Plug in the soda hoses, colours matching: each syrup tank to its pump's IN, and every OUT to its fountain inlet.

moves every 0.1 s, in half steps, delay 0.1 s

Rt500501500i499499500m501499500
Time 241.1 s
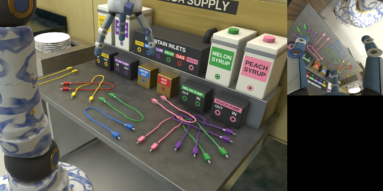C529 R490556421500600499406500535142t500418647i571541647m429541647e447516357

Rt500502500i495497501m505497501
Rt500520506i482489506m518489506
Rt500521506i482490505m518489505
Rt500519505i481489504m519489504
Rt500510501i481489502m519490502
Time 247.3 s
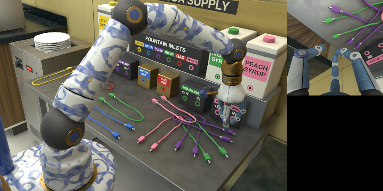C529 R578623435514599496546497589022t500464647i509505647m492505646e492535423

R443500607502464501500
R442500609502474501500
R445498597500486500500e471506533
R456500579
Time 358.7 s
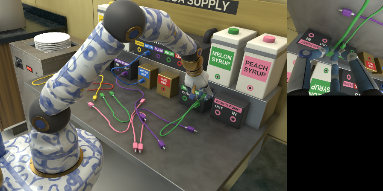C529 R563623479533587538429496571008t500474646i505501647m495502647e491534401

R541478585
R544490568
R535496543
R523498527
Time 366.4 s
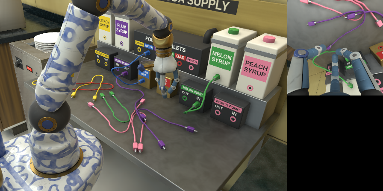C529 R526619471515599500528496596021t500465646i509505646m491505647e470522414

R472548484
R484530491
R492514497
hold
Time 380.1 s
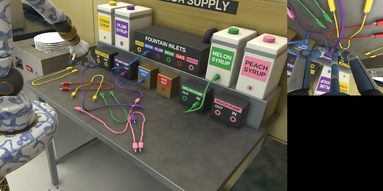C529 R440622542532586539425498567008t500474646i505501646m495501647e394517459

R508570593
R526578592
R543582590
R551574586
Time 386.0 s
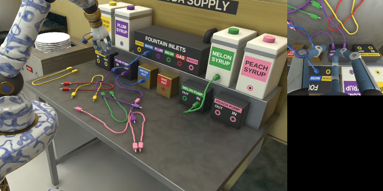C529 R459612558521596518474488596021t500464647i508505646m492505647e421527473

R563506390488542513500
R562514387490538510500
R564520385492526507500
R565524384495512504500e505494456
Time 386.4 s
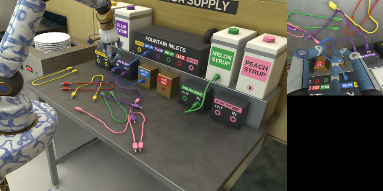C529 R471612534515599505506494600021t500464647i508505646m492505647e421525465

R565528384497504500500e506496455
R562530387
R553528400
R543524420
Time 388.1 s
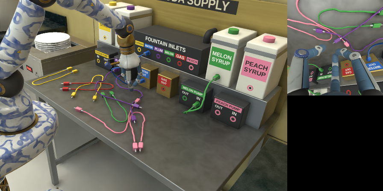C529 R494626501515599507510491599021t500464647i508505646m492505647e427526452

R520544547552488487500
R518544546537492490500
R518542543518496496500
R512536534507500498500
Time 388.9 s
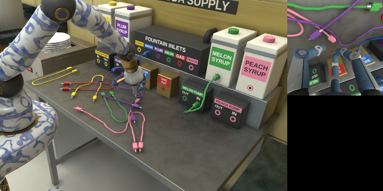C529 R499641517521589541501458591021t500464647i508505646m492505647e440535446

hold
hold
R502518497500498500500
R505536494
R505538496
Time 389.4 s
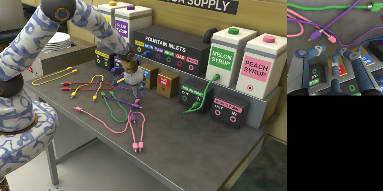C529 R499642517521589541500458591021t500464647i508505646m492505647e441536446

R501530498
R500524500
R500518497
R494510491
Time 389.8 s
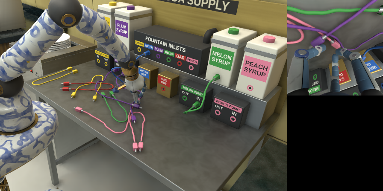C529 R500649516521589541500458591021t500464647i508505646m492505647e445539447

R488502483
R484500478
R486498479t500498499
R493490490
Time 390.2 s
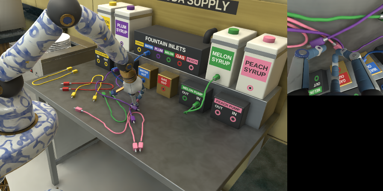C529 R498651513521589541500458591020t500465647i508505646m492505647e444538445

R500478500
R503466502
R502462501t500500501
R500474500t500501501
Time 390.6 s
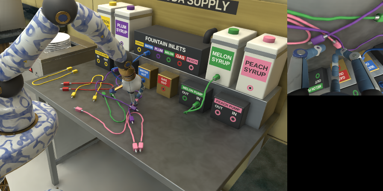C529 R497646512521589541500458591021t500463646i508505646m492505647e441536443

hold
hold
hold
R493496492496504499500
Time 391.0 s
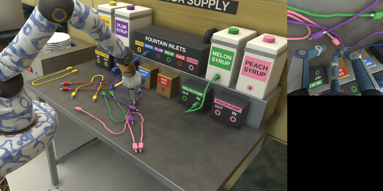C529 R497643512521589541500458591021t500464647i508505646m492505647e440535443

R488492486488514499500
R486494489474530498500e454466578
R490496497462544494500e447472610
R492496501455554486500e447484625
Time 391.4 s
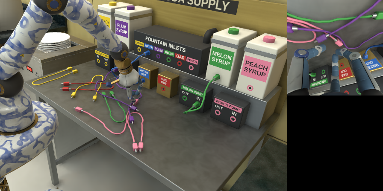C529 R495643509527593526514470594021t500464647i508505646m492505647e434530451

R493494502454558481500
R494494501460552477500
R496498499466544475500
R493498492477530480500
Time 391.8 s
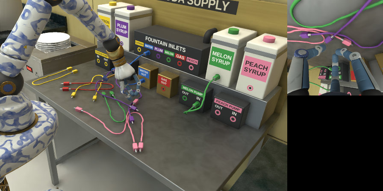C529 R494642508541590485547493588021t500464647i508505646m492505647e425529474

R490498487490514490500
R491500488
R496500495498502499500
hold
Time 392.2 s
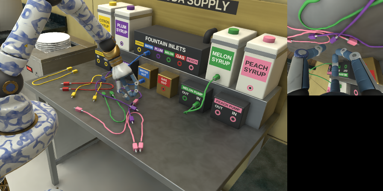C529 R493641506545586475555496583021t500464647i508505646m492505647e422531481

hold
R514498505504500501500
R529498512514502501500
R530498507537506500500
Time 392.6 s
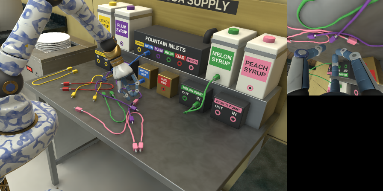C529 R495641506544586476556494583021t500464647i508505646m492505647e423531481

R522500504557510500500
R517498500562512501500
R520500503556510502500
R524502505534504501500
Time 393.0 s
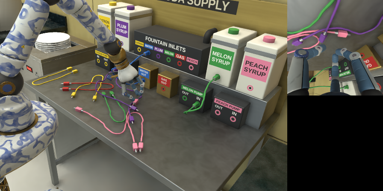C529 R499641508543590506562465570021t500464647i508505646m492505647e424528472

R522504507
R512506507
hold
hold
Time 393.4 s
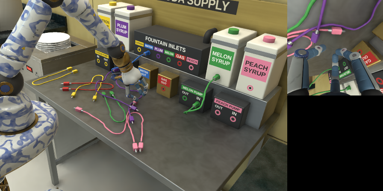C529 R503642510543589515563458566021t500464647i508505646m492505647e428529468

R500498500
R502502501
R502518501500502500500
R502534504
R500538503
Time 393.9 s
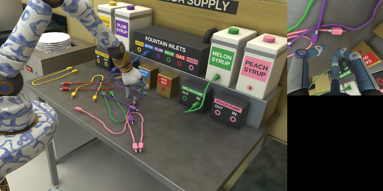C529 R503644510543589515563458565021t500464647i508505646m492505647e429530469

R500532500
R500524500
R498518499
R493510492t500498500
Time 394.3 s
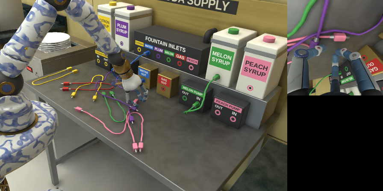C529 R504651510543589515563458565020t500466646i508505646m492505647e431533474

R486508485t500494501
R482506481t500487502
R481508478t500481503
R483508480t500477503
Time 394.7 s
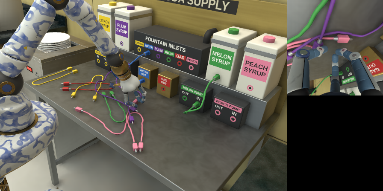C529 R501651508543589514563459566017t500470645i508505646m492505647e430532474

R481506478t500472503
R481506478t500474502
R484504481t500485501
R491494488t500498501
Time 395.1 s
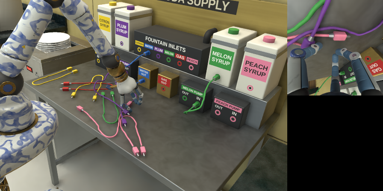C529 R498651504543589515563459565028t500453647i508505646m492505647e427530474

R500484497
R503468500t500500501
R500460500
R498472499
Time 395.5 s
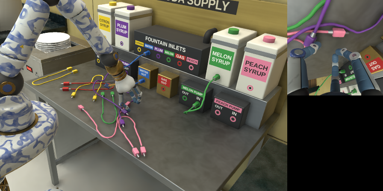C529 R497648503543589515563459565030t500451648i508505646m492505647e425528470

hold
hold
hold
R488496496496502499500
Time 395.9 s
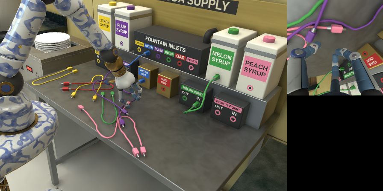C529 R497644503543589515563458565030t500450649i508505646m492505647e423527467

R475492494486502502500
R471492498465504504500e482500531
R479494502444508505500
R483496502436510505500
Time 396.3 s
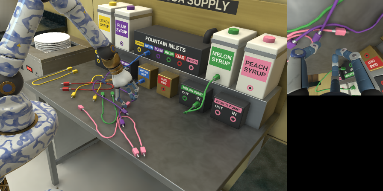C529 R492643502542591503565467569030t500450649i508505646m492505647e420526471

R482496501445508504500
R480498497466504502500
R476500495
hold
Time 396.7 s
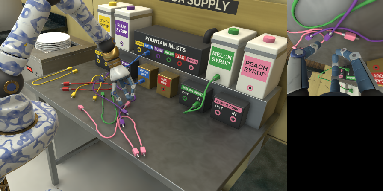C529 R489642501539586468569496573030t500450649i508505646m492505647e421531482

R494500498
hold
hold
Rt500507499
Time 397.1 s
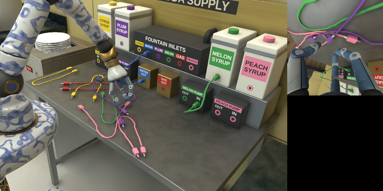C529 R486643500539586467569497573030t500450649i508505646m492505647e420530482

Rt500512498
Rt500512498
Rt500508498
Rt500504499
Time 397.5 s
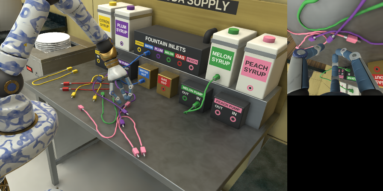C529 R486643500539586467569497573023t500461647i508505646m492505647e420530482

hold
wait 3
R499510494498504499500
R498520489498510499500
R500530487498516499500
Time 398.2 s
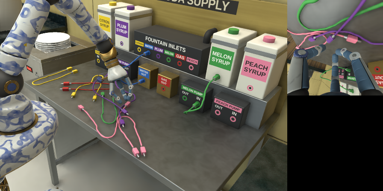C529 R486643499539586466570497572021t500464646i508505646m492505647e420531483

R498534489497520498500
R498536493497516498500
R498534496498510499500
R500526497
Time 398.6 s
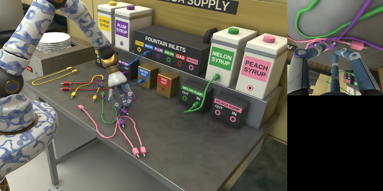C529 R486650497536584460578497563021t500464646i508505646m492505647e424535488

R501516498500502500500
R500508500
hold
Ri501500501
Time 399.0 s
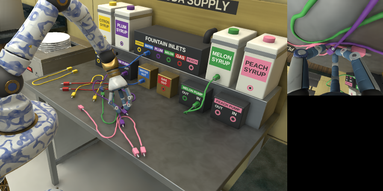C529 R486654496535584458579497561021t500464646i508505646m492505647e425537490

R500502500501500498500i502500501
Ri503500501
Ri503500501
Rt500502501i497498500m502498500
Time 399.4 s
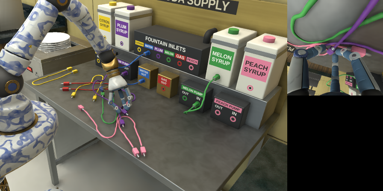C529 R486654496535584459579497561021t500464646i508505647m492505647e425537490

R500504503t500504501i495497500m504497500
R501506506
Rt500502500i494497499m505497500
Rt500501499i494497499m506497499
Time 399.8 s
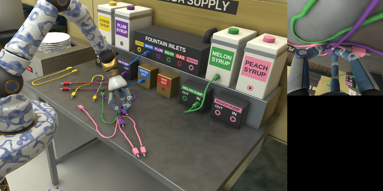C529 R486654497535584458579497561018t500465647i506503648m493503647e425537490

Rm507497499
Rt500509498i489494493m511495493
Rt500502500i494498498m506498498
Rt500506499i487494493m513495493
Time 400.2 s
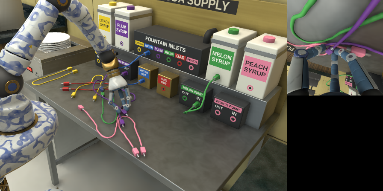C529 R486654497535584458579498561016t500465646i506502649m494501649e425538491

R500498503t500516495i474488482m526489482
R500488503t500499500i495499498m506500498
R502478501t500510497i481492488m519494489
R500472500t500520493i469485475m530487476
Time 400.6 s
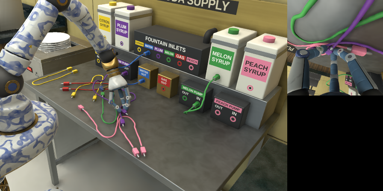C529 R486653497535584459579497561012t500469646i505500648m495499648e425537490

R500480500t500529488i461481463m538482464
Rt500527488
hold
Rt500520492i467484472m532485473
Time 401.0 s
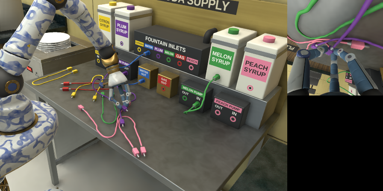C529 R486649497535584459579497561010t500471645i505500648m495499648e423535488

Rt500517493i470486475m530487476
R500498500
R500496500
R499490502
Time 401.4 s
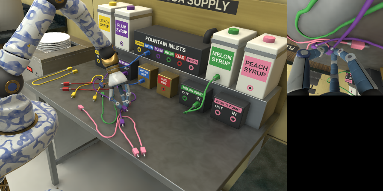C529 R486649497535584459579497561010t500471645i505500648m495499648e423535488

R494482515
R488472533499496502500
R476458549502486507500
R462446557503474512500
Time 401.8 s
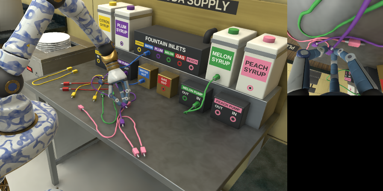C529 R485646501535584459579497562010t500471645i505500648m495499648e422534488

R446436542504460515500t500519492i468485473m531486474
R433434522505452516500t500522490i466483469m534484470
R425438494507446518500t500524489i463482465m536483466
R421444478508442516500t500525488i462481463m537482464
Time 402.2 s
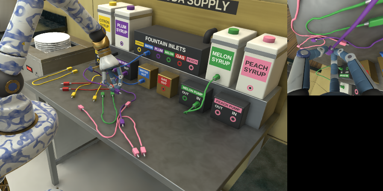C529 R474633510536589472559502581010t500471645i505500648m495499648e413525478

R422452487506440512500
R424458508506438509500
R440470540507438508500
R458480569508438503500
